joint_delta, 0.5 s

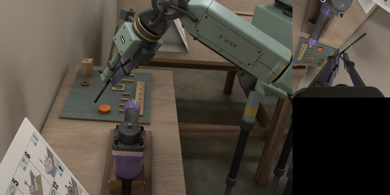R joints -76 106 59 105 61 81 36, 703 48 273, 39 -39 -84, 91 30 28, 11. Torso joints 580. Camera 898 758 666, -32 -79 -52, -94 34 6

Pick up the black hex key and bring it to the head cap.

R312300459604423287185490
